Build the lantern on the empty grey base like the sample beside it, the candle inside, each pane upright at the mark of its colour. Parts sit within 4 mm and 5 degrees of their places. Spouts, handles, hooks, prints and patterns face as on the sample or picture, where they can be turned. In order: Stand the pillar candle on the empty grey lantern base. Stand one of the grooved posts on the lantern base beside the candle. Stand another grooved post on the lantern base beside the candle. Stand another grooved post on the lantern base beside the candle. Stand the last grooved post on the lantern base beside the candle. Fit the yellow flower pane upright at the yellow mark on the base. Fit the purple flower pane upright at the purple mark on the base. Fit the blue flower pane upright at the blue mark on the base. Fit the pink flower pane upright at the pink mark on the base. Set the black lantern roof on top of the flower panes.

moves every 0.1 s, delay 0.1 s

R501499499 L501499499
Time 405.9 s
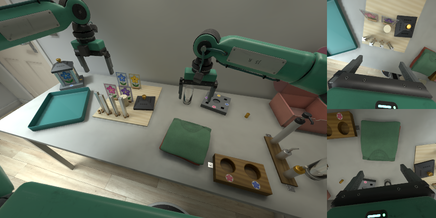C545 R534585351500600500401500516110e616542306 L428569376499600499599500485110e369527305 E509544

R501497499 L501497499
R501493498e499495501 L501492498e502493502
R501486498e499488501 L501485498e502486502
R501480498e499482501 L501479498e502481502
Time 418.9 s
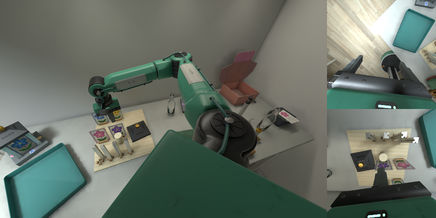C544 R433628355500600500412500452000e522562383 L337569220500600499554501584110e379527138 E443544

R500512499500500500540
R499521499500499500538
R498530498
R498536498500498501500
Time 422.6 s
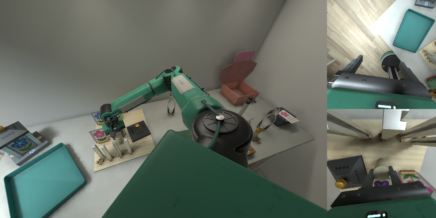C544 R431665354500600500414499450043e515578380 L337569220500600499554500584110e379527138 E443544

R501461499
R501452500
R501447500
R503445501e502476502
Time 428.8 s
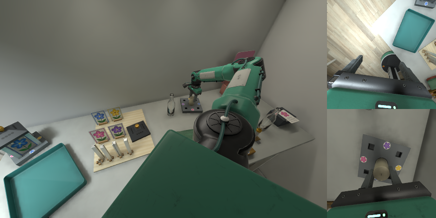C545 R560663441499600500455499589043e590561365 L336569221500600499554501584110e378528138 E443544

R501502499
hold
hold
R501500498500500499515
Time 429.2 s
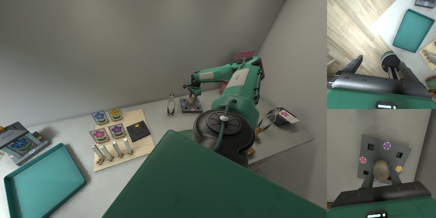C544 R560664441499600500455500589043e589561365 L336569221500600499554501584110e378528138 E443544

hold
hold
hold
R500496499
R500489499
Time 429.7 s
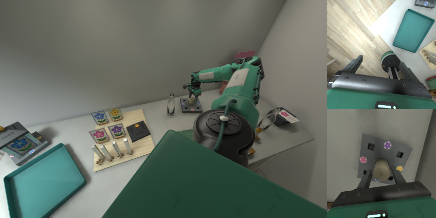C545 R561664441500600500455500589058e589561365 L336569221500600499554501584110e378528138 E443544

R500481499
R500470499
R499460498e515500488
R497451496e517500486
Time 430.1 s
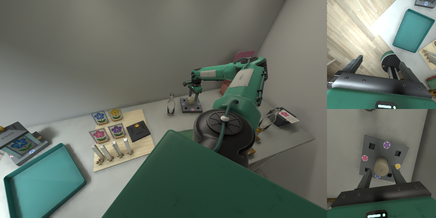C545 R560656441500600500455500589058e592560363 L336569221500600499554501584110e378528138 E443544

R493447493500501500478e515501485
R486450486
R479455478500501500500
R471465471500501500500
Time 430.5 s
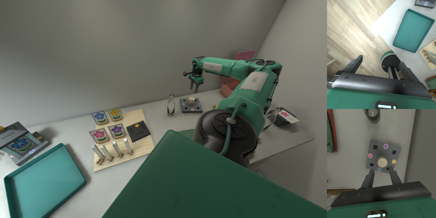C544 R557635438500600500456500590036e599561357 L336569221500600499554501584110e377528138 E443544

R465476466
R461486462500501500500e502501497
R460494461499502500500e501503499
R460498460
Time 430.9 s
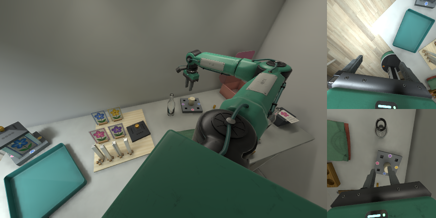C544 R543624424500600501457499590036e603560353 L336569221500600499554501584110e378528139 E443544

R460499460499501501500
R459499460
R460499460500501500500
R460499460500502500500
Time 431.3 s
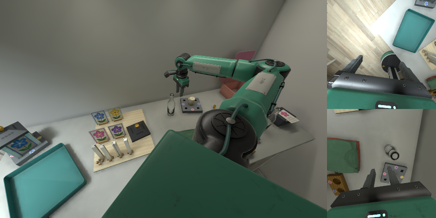C544 R525623407500600501459499591036e602560355 L336569221500600499554501584110e378528139 E443544

R460499461
R461499461499501501500
R461499461
R461499461499501500500
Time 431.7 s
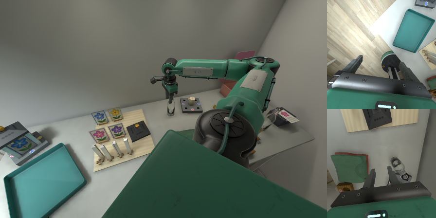C544 R507623391500600501461499592036e595559361 L336569221500600499554501584110e378528139 E443544

R460499461
R460499461500501500500
R460499461500502501500
R461499461e457499522 Le499499502
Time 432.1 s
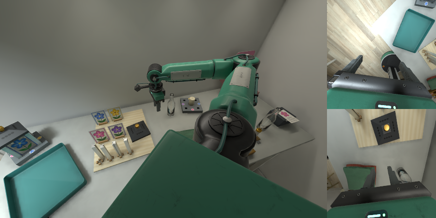C544 R489623374501600501462500593036e582560370 L336569221500600499554501584110e378528138 E443544

R461499461500501500500e452497522
R461498462500501500500e448497520
R462501461e446500517
R462503462500501501500e443501513
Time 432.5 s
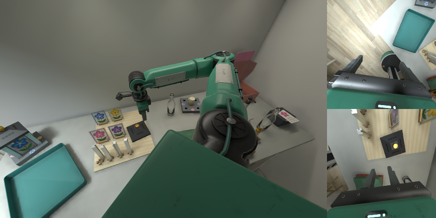C544 R472623357500600501464499593036e562560379 L336569221500600499554501584110e378528138 E443544

R462507463
R467513468499501500500
R474519473499502500500
R483522482
